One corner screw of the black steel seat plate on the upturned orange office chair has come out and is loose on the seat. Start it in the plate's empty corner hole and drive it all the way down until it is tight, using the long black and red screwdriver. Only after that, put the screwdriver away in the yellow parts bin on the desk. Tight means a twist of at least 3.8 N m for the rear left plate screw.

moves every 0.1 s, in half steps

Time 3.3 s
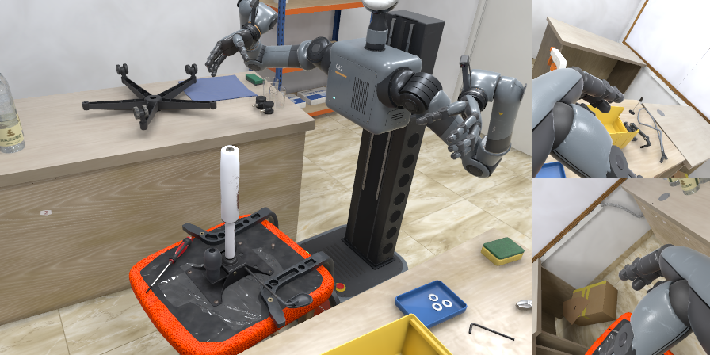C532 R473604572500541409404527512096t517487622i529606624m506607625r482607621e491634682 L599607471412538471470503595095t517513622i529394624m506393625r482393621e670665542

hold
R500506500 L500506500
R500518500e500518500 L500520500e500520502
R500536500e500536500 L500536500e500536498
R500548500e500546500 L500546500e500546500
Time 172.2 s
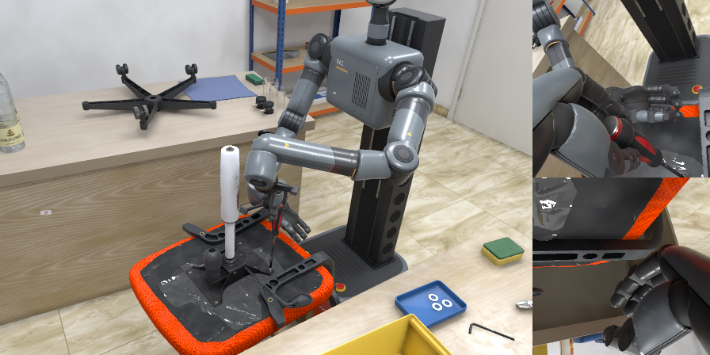C532 R529715506536483409564576511021t517528624i525566624m506566624r486566621e527679627 L512686497499600500469500405018t518473623i525436625m506440625r486457556e586640490

Lt500496499i500504499m500501500
L500502500t500501500i500499500m500499500
Lt500501500i500499500m500498500
Lt500501500i500498500m500497500
Lt500502500i500498500
Lm500498500
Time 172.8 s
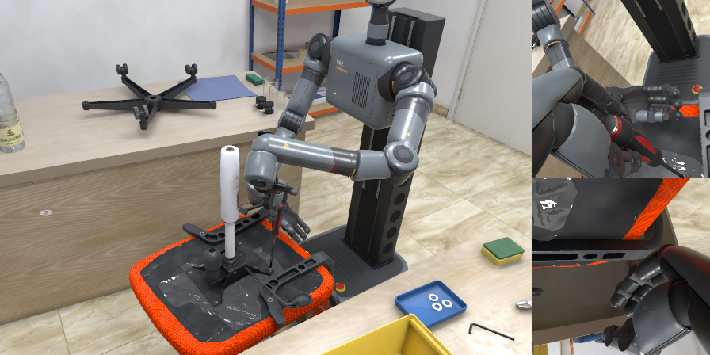C532 R529715506536483409564576511021t517528624i525566624m506566624r486566621e527679627 L512687497500600500469500405024t518475624i525433625m506437625r486457556e586640490

hold
L500500502500494500500t500499500m500497500r500501502
L496502504500458500500t500498500m500497500r500501503e532488484
L490506503500418500500r500501505
L488506501500398502500r500501505
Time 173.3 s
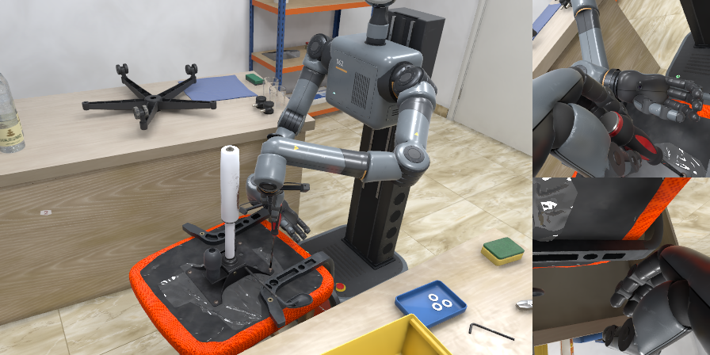C532 R529715506536483408564576511021t517528624i525566624m506566624r486566621e527679627 L510688497500600499508499400025t517475624i525432625m506433625r487458560e593640487

L488506501500396502500t500499500
L486506498500396502500i500501499e585520498
L486504496500396504500
L489504493500394504500r500501502
L491504491500396504500t499499500r500501503
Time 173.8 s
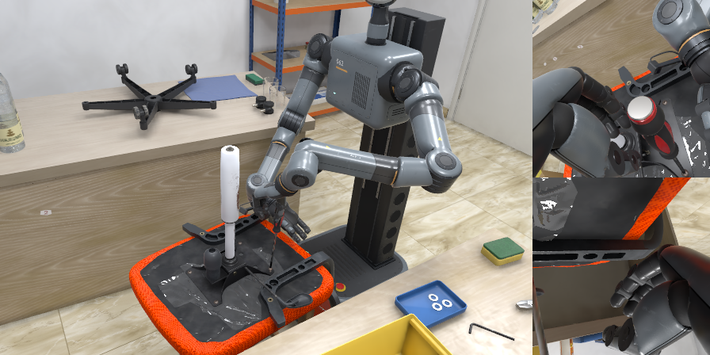C532 R529715506537483409564576511021t517528624i525566624m506566624r486566621e527679627 L507689496501600499587499451024t517474624i525433624m506433625r487460564e614643486

L491502491500398504500
L493500493500398504500r500500502e526538521
L495500491500394504500
L497498490500394504500
L499498488498394502500
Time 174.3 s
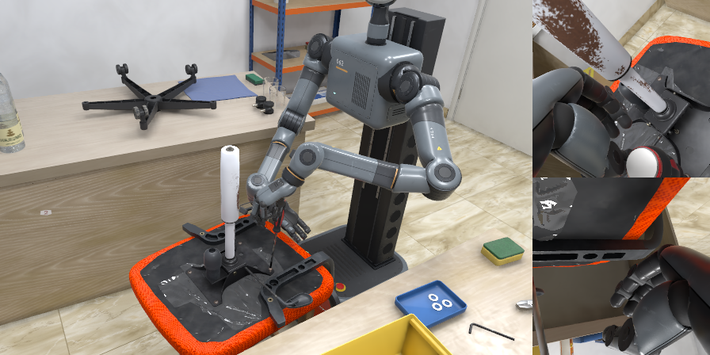C532 R529715506536483409564576511021t517528624i525566624m506566624r486566621e527679627 L506689493500600501590500544023t517473624i525433624m506433625r487460566e618653492

L501498488498396502500
L503498490498396502500e436540533
L507498491498396500500e426526528
L509496493498394500500e417526535
L511496495498402500500e419526541
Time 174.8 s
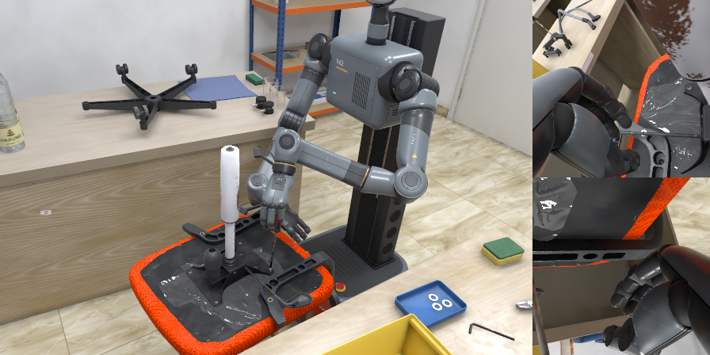C532 R529715506536483408564576511021t517528624i525566624m506566624r486566621e527679627 L508689490499600501515499599023t517473624i525433624m506433625r487460566e602664501

L506498499498440500500e448514530
L502498500498476498500
L502498500
hold
R498500502502502498500t500499500i500501500m500501500r500501500 L500496500t500503500i500498500m500497500
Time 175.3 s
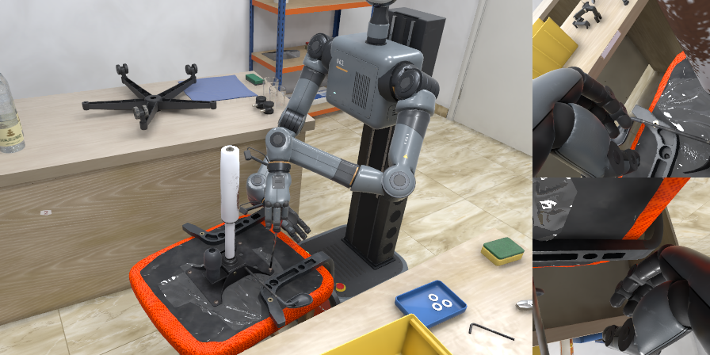C532 R529715506536483408564576511021t517528624i525566624m506566624r486566621e527678627 L509689490500600500497500600023t517473624i525433624m506433625r487460566e595665505

R495502505510512487500 L498476502e497472471
R493502511517522476500t500498500i500502500m500502500r500502500 L498456500500500502500e499410421
R490502513522526470500 L502448498t500504500i500496501m500497500e499398419
R490502513522526470500t500497500i500502500m500502500r500502500 L504446496t500502500i500497501e496414445
R490502513522526470500t500498500 L500446500t500505500i500495500m500495500e493426461
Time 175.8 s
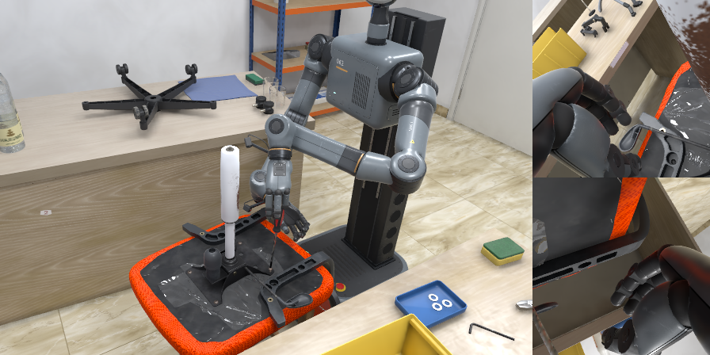C532 R526716509514494401582557508027t517525624i525568624m506568624r485569621e529681633 L509678490499600500497500600032t516478624i526428625m506428625r487460566e594648491

R489502511522528470500t500497500i500502500m500502500r500502500 L500450500e494432469
R489502509522528470500e501506524 L502468500e496458481
R489502509522526470500i500502500m500502500r500502500e491502525
R489504505522526468500e492500517
R486506498522526468500
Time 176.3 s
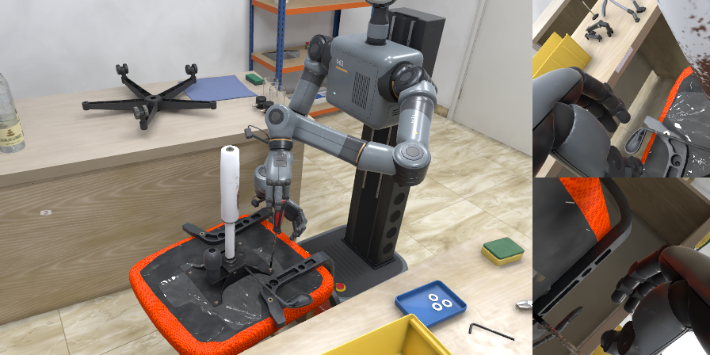C532 R522717510489515402595531494031t517523624i526570624m506570624r485571621e529682639 L509672490499600500497500600039t516481624i526426625m506425625r487460566e594638487

R487508492522526470500
R485508488522526470500
R484508486522528470500
R484508484524528471500
R484510484522526470500
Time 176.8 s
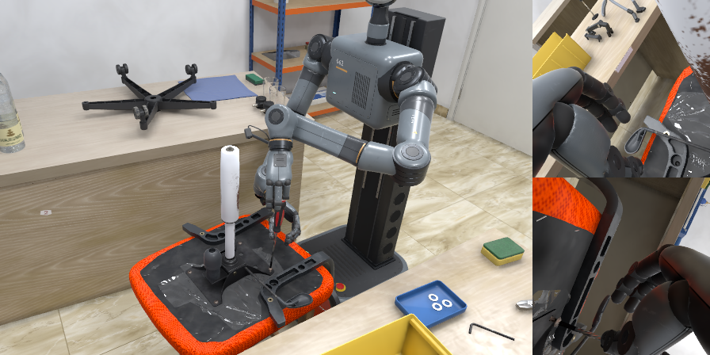C532 R517721507473540412596508474031t517523624i526571624m506571624r485571621e527681637 L509672490499600500497500600039t516481624i526426625m506425625r487460566e594638487

R484508486519524472500
R491506491514516482500
hold
L500500500
hold
R500498498t500501500i500499500m500499500r500499500
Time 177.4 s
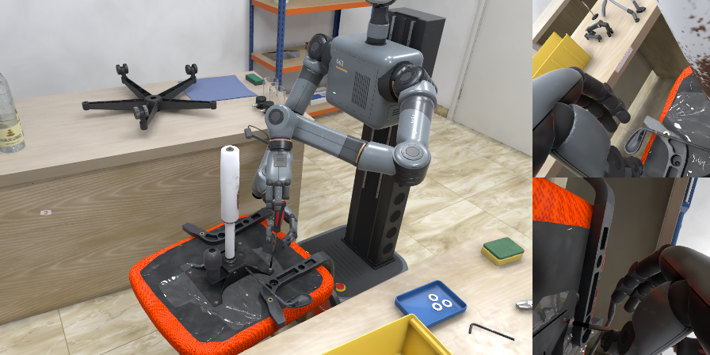C532 R515722506470550419594500465031t517523624i526571624m506571624r485571621e524679634 L509672490499600500497500600039t516481624i526426625m506425625r487460566e594638487

R498498486
R495496473t500502500m500498500r500497500
R494496469t500503499m500500501r500498500
R493498471t500505499i500499500m500499500r500496500
R493498475t500503500i500496500m500496500
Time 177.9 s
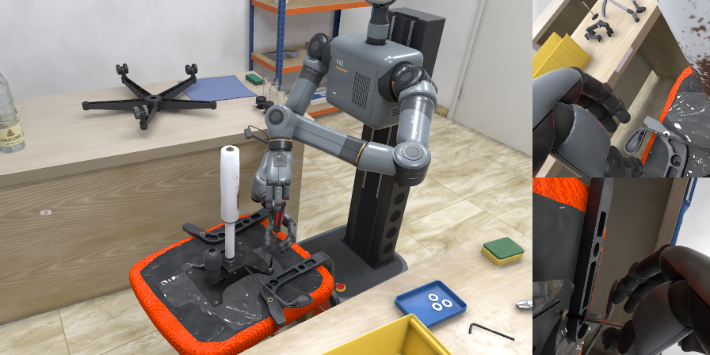C532 R514722499470550419594500466026t517527623i526569624m506569625r486567621e524678628 L509672490499600500497500600039t516481624i526426625m506425625r487460566e594638487

R492500479
Rt500498500i500501500m500499500
R498498496t500503500i500499500m500499500
R500498500t500501500
Rt500502500i500499500
Ri500499500m500498500r500498500
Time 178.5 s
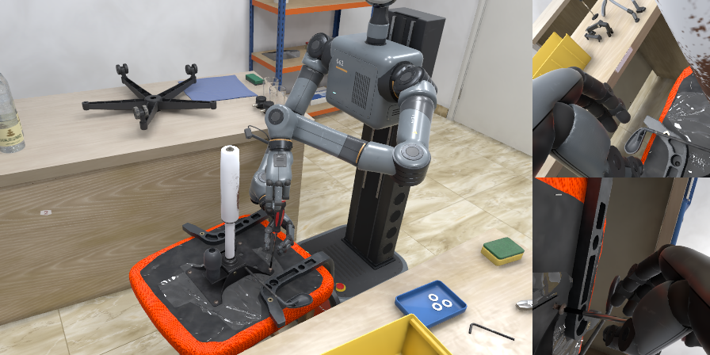C532 R513721496470550419594500466021t517529623i525566624m506566624r486566621e524676624 L509672490499600500497500600039t516481624i526426625m506425625r487460566e594638487

Rt500504500i500496500m500495500r500495500
hold
Ri500496500m500495500r500495500
Rt500503500i500496500m500495500r500495500
Rt500503500i500496500m500495500r500495500
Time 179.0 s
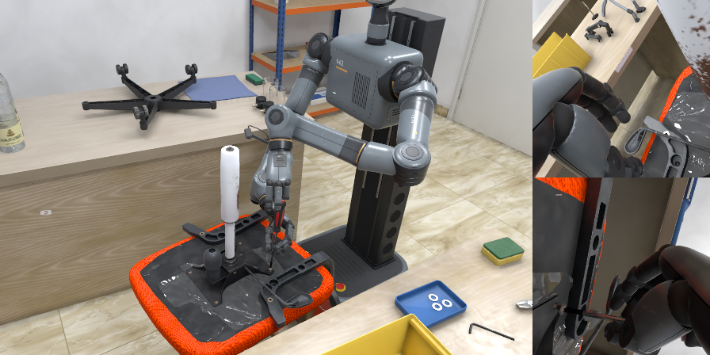C532 R513721496470550419594500466010t517533623i525561624m506558625r486559621e524676624 L509672490499600500497500600039t516481624i526426625m506425625r487460566e594638487

Rt500503500i500496500m500495500r500495500
Rt500503500i500496500m500495500r500495500
Rt500504500i500496500m500495500r500495500
Ri500496500
Rt500504500i500501500
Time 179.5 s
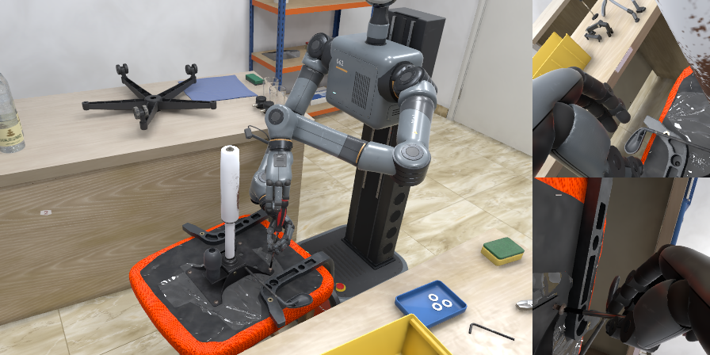C532 R513721496470550419594500466000t517537624i524556625m506552625r487552621e524676624 L509672490499600500497500600039t516481624i526426625m506425625r487460566e594638487

Rt500502499i500499499r500496500
Rt500503499i500498499m500499499
Rt500503499i500495499m500498499
Rr500498500
hold
hold
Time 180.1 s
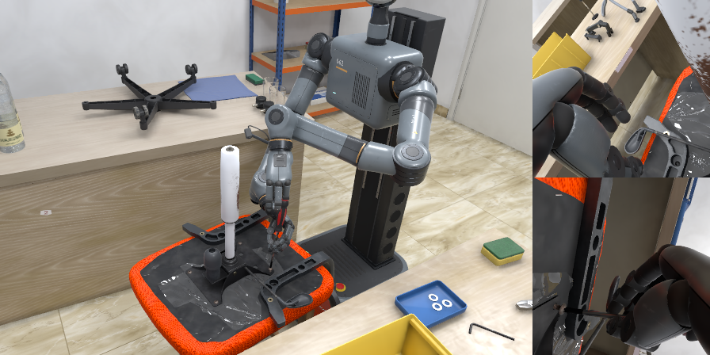C532 R513721497470550419594500466000t517538623i524556625m506551624r487548621e524676624 L509672490499600500497500600039t516481624i526426625m506425625r487460566e594638487

L510498517494516501500t500501500i500499500m500499500e518478488
L522498535485534504500t500502500i500498500e537466480
L529498542483540506500m500499500e546476483
L531500542485540506500t500502500i500498500m500498500e548488489
L530500540485540504500e545486491
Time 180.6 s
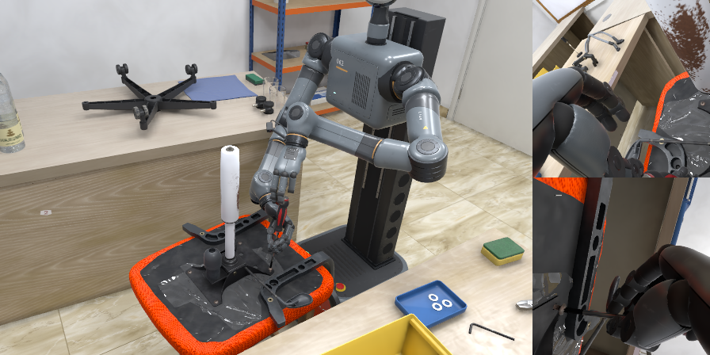C532 R513721497470550419594500466000t517538623i524556625m506551624r487547621e524676624 L515672499493599488527513595043t516483624i526423625m506423625r487460566e603633483

L528500539485540504500t500502500i500498500m500498500e547484491
L527500541485540506500e547482493
L528500539487538505500
L517500524492524503500
hold
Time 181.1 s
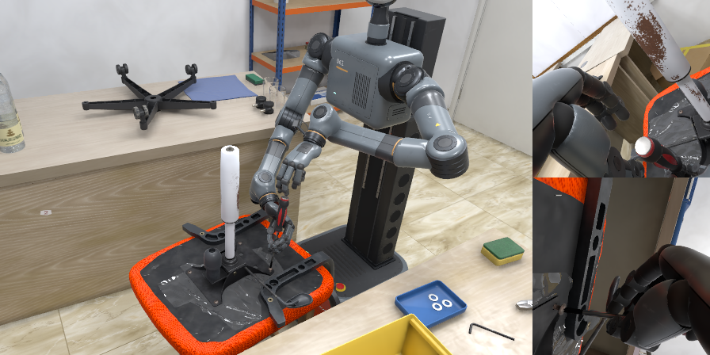C532 R513721497470550419594500466000t517538623i524556625m506551624r487547621e524676624 L521672507484597480553525581046t516484624i526422625m506422625r487460566e614629482

hold
hold
L492516497500500498500
L487534494500500496500t501499500m500501499
L485542494i500501500
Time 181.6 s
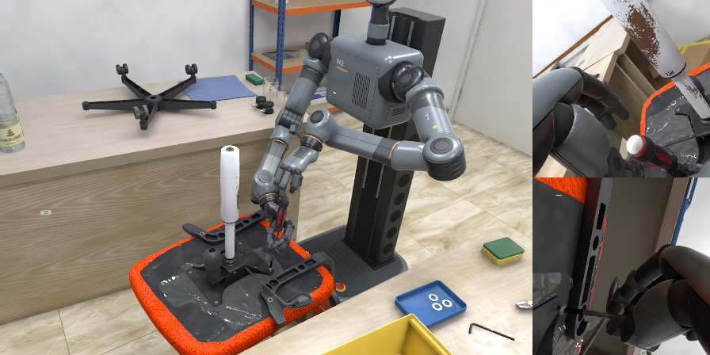C532 R513721497470550419594500466000t517538623i524556625m506551624r487547621e524676624 L519676506486597481553524581045t517484624i526422625m506422625r487460566e613631482

L487542494500500498500t500498500i500503500m500502500
Rt501504499 L493540495t500496500i500502500m500502500
L495538493t500498500i500502500
L497534494t500498500
L497528494t500493499i500504500m500504500r500500499e498504502
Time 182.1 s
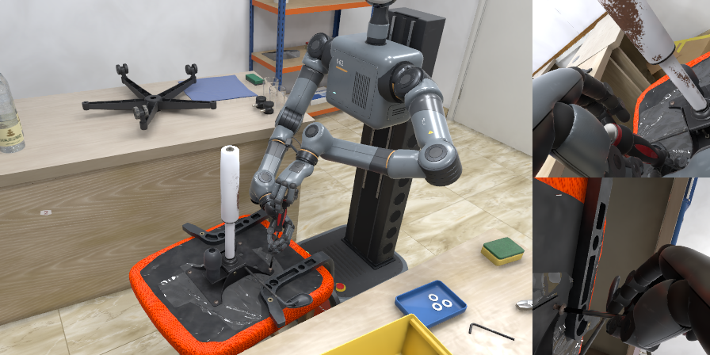C532 R513721496470550419594500466000t517538623i524556625m506551624r487547621e524676624 L517687505487597481553523581039t517481624i526425625m506425624r487460566e612636484

L498518498t500498500i500501500m500501500r500500501
Lt501493499i500504499m500504499r500500499
Lt500503500i500499500m500499500r500500501
Lt500499500i500502500m500502500
Rt501504499m500500501 Lt500498501i500503501m500504501
hold
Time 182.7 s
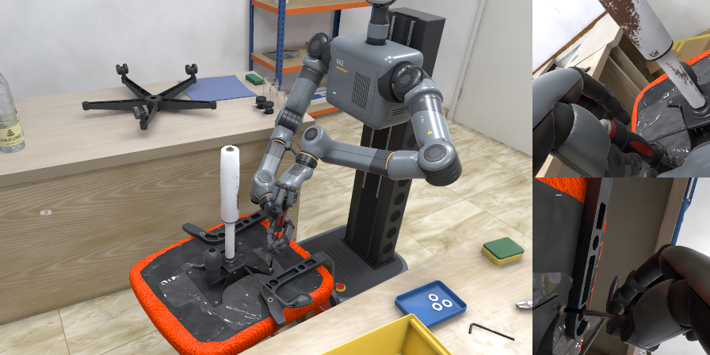C532 R513721496470550419594500466000t517538623i524556625m506551625r487547621e524676624 L516688504487597481553523581030t517476624i526429625m506430625r487460567e611636484

Lt500496500i500505500m500505500
Lt500495500i499506500m500505500
Li499506500m500505500
Lt500501500i499506500m500502500
Lt500496499i500502499
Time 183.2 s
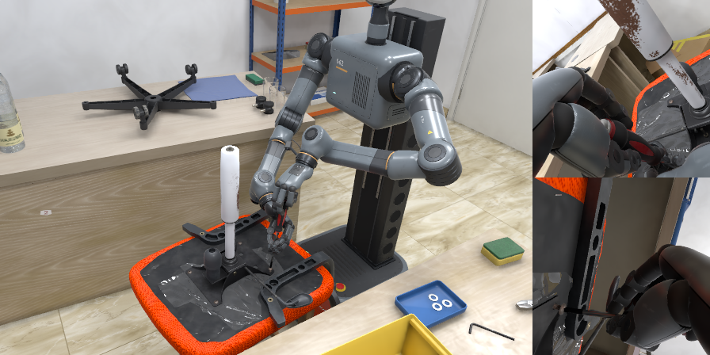C532 R513721497470550419594500466000t517538623i524556625m506551626r487547621e524676624 L517688504487597481553523581023t517475624i525436625m506435625r487460567e611636484

Lt501489497i500503498m500504498r500500498
Rm500498498 Lt501486496i500503498m500504498r500500497
Lt501488497i500505499m500505498
Lr500500497
Li499507499m500506498r500500497
Lt501489497r500500497
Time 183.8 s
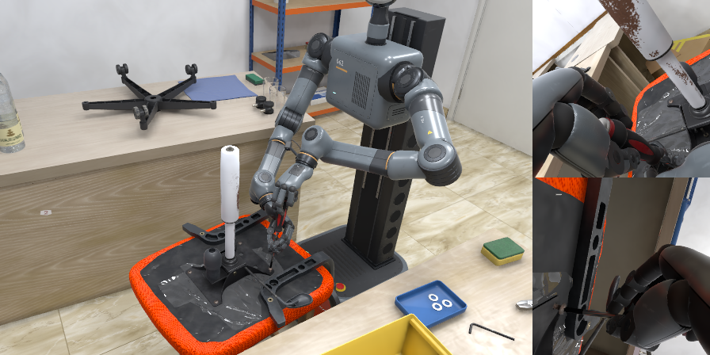C532 R513721496470550419594500466000t517538623i524556625m506551625r487547621e524676624 L516688504487597481553523581020t517472623i525435625m506435624r487460562e611636484

Rm500499500 Lt501488497r500500497
L498498498500498500500r500500497
R498500498 L497498494504492498500
R497500494 L491496487508486499500r500499498
R495500489 L487494476514476498500
R493500489 L482494468521466496500
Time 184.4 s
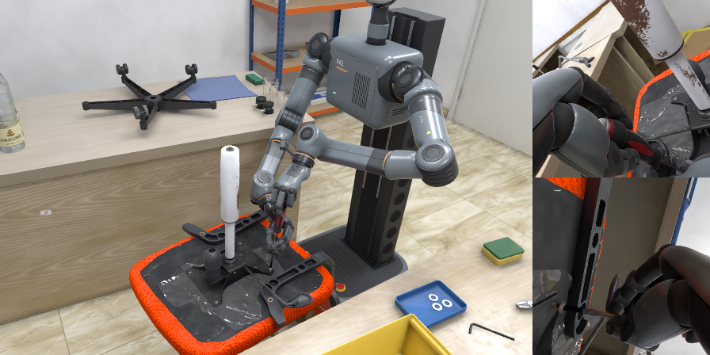C532 R513721495470550419594500466000t517538624i524556625m506551625r487547621e524676623 L515687501489598486544518588020t516472623i525435625m506435625r487459558e609637484

R491502489 L478494465523460493500t502487497m500506498r500499499
R491502487 L478496465521460490500t503485496m500507497
R493502489 L480496465517464492500i499507498m500508497r500499499e463504506
R493500491 L483498470515468492500r500499499e465502506
R495500493 L488498479511476493500t504485496e473502505
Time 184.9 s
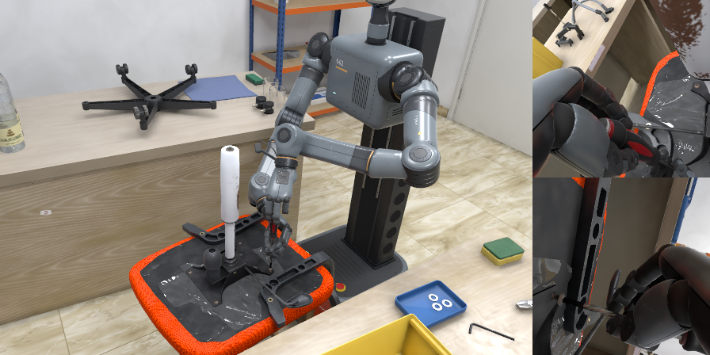C532 R511721492470550419594500466000t517538623i524557625m506551625r487547621e524674619 L510687493499600502513498599019t515472623i525436625m506435624r486458557e600639486

L493498489506486497500
L496498496502494498500
Rm500501500
R500500500
hold
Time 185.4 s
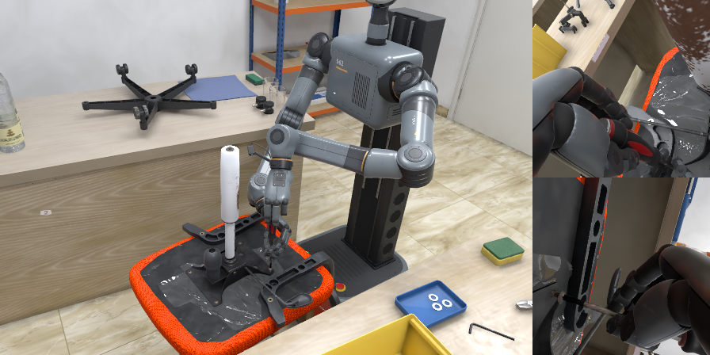C532 R511721492470550419594500466000t517539623i524557625m506551625r487547621e524674618 L509687491501600505506495600019t516472623i525436625m506435624r486457556e597639486

Rm500498499 L500498500500506500500
L500500498500546502500
L502500498500592504500
L504500498501612506500e597446477
L504500500501618506500
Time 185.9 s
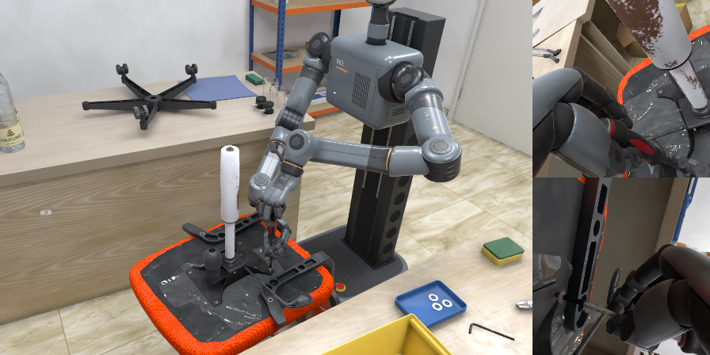C532 R511721492470550419594500466000t517539623i524557625m506550625r487547621e524674618 L509687491501600505566496575019t519472624i525435625m506436624r486457556e611632482

Rm500501500 L502502500501616506500
L502500500501612506500e543432493
L502500498501598506500e515420492
Rt500503499m500499499e506502501 L502500496502582504500e495432495
L501500494502572502500t499484495i499508497m500505498
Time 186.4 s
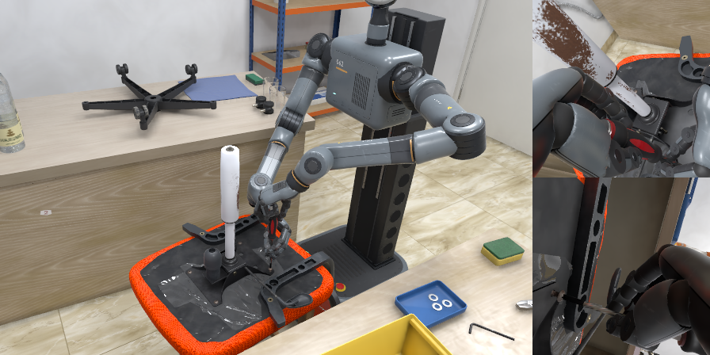C532 R511721492470550419594500466000t517539623i524557625m506551624r487547621e524674618 L510687491501600505600499494019t519472624i525435625m506436624r486457556e620615480

L500500496502570502500
L500500498502570504500
L500500500502572504500
L500500502502578502500
L500500502500594502500t498485496m500506498
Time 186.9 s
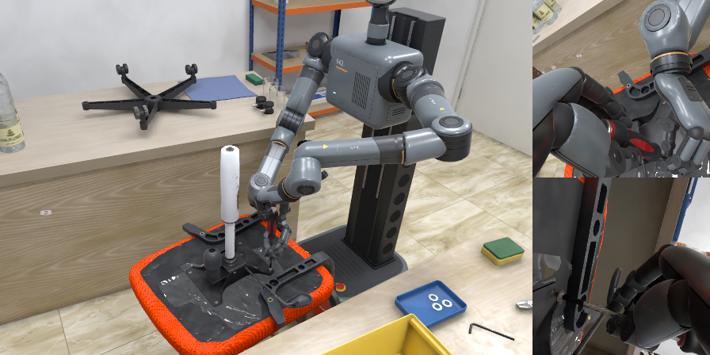C532 R511721491470550419594500466000t517539623i524557625m506551624r487547621e525674618 L510687491500600505573503432019t519472623i525435624m506436624r486457556e612616480

L500500502502608504500e410538510
L500498502502614504500
L498498502500616502500
L498498502500618502500e387512535
L500498502500604502500t499490498i500505499m500504499
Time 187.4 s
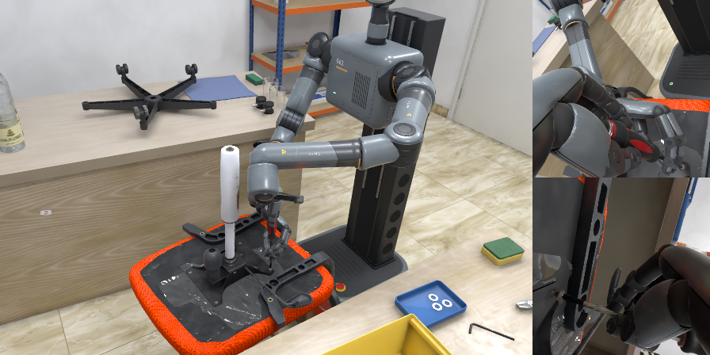C532 R511722492470550419594500466000t517539623i524557625m506551624r487547621e525674618 L509687491499600506477505403019t518472624i525435624m506436624r486457556e586624485

L500498502500562500500t500498500i500501500m500501500
Lt500501500i500499500m500499500
L502498500498504500500t500501500i500499500m500499500
Lt499502500i500498500m500498500
Ri500495498m500500501 L500500500t499502500i500498500m500497500
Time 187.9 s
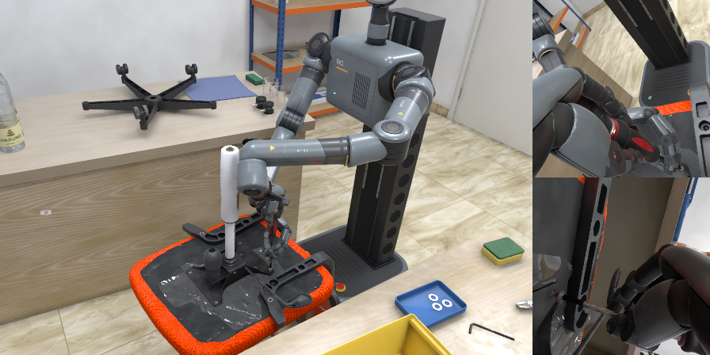C532 R511722492470550419594500466000t517539623i524556625m506551624r487547621e525674618 L509687491500600505461505408024t518474624i525432625m506433625r486457556e579624488

Lt499505500i500496500m500494500r500501502
Li500495500r500502506
Ri500496499m500498499 Lt499503500m500497500r500502508
Li500499500
Lr500500504
